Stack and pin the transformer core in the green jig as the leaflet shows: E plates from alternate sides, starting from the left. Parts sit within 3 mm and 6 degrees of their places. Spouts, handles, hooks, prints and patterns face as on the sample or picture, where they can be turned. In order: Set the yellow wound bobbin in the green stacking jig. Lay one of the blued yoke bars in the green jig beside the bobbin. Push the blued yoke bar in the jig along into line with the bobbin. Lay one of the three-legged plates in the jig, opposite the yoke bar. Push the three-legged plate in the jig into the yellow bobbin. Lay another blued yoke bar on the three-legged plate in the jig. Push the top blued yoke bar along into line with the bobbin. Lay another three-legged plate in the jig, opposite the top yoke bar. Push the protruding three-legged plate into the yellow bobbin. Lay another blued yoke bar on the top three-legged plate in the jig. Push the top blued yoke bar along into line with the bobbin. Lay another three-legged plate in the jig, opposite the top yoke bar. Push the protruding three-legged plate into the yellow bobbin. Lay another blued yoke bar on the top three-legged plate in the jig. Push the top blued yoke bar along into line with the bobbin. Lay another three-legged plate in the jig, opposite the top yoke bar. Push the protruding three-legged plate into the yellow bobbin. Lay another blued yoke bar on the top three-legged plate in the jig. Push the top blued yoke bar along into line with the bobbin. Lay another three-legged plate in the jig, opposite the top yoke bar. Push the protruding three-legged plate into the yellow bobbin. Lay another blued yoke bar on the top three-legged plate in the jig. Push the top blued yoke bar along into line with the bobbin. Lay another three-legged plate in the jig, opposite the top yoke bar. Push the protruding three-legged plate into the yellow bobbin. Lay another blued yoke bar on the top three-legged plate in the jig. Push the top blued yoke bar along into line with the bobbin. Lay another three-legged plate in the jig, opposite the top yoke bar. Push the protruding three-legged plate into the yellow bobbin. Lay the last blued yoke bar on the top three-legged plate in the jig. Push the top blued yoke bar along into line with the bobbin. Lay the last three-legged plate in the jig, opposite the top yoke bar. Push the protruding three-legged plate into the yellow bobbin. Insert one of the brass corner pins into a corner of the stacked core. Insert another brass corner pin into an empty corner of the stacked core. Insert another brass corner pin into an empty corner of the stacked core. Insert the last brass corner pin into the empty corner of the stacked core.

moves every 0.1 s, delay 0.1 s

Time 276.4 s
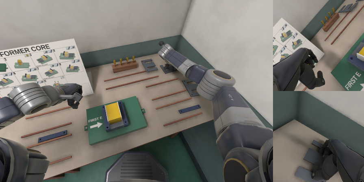C555 R557650402492598520594501534024t516519607i517572608m506544574r490540565l479540559e565584311 L428622318500600500500500400016t517475606i517431608m507456574r490460566l478461560e368564239 E500555

Rm500500497r500500497l501501497
Rt501515495i503484494m500500497r500500497
Rm500500497l501501498
Rm500500497r500500497l500500498
hold
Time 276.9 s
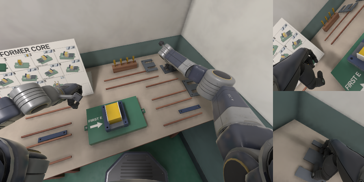C555 R557650402492598520594501534024t517520607i517572608m506544568r490540561l479541554e565584311 L428622318500600500500500400016t517475606i517431608m507456574r490460566l478461560e368564239 E500555

Rm500500497r500501497l500500498
hold
R501498499m500500497l500501498
R501496499
R501492499m500501498r500501499
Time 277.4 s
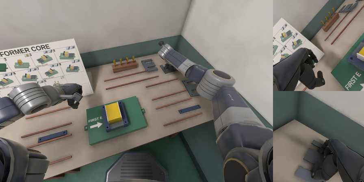C555 R557650402492598519594501534023t517520607i517572608m507544564r490541557l478541552e566584311 L428622318500600500500500400016t517475606i517431608m507456574r490460566l478461560e368564239 E500555

R501488499
R501486498
R500486498r499501499e503493501
R500488499e501493502
R500492499e500495501
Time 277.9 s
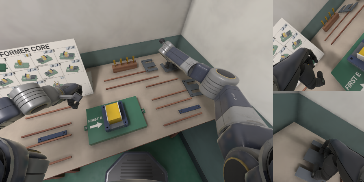C555 R557644402492598520594501534024t517520607i517572609m506545563r490542556l478542551e568581311 L428622318500600500500500400016t517475606i517431608m507456574r490460566l478461560e368564239 E500555

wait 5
R500498498
hold
hold
hold
R494494490500495500500
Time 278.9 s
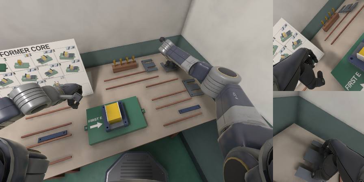C555 R557644401492598520594501534024t517520607i517572609m506545563r490542556l478542551e568581311 L428622318500600500500500400016t517475606i517431608m507456574r490460566l478461560e368564239 E500555

R486489480500490500500
R480488470501486500500
R476489464501483500500e532502485
R474491461500481500500e528500486
R473492462499481500500e522501487
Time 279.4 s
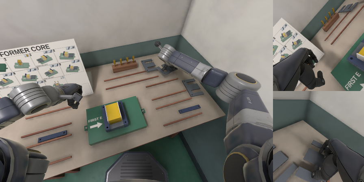C555 R545639386488598518582500558024t517520607i517572609m506545563r490542556l478542551e584582304 L428622318500600500500500400016t517475606i517431608m507456574r490460566l478461560e368564239 E500555

R472493462499481500500e518502488
R472493462500481501500e516501489
R472493461500481501500e513501490
R472493461500481500500e511501491
R472494462500481500500e509500493
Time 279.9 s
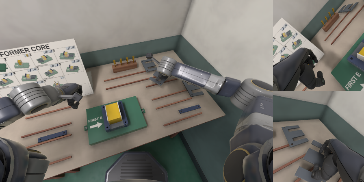C555 R530636365483598513557500582024t517520607i517572609m506545563r490542556l478542551e593583298 L428622318500600500500500400016t517475606i517431608m507456574r490460566l478461560e368564239 E500555

R472495462499481500500e507499495
R472494462499481500500e505497497
R472494462500481501500e504498497
R472495462500481501500e502500498
R472496462499482500500e499499502
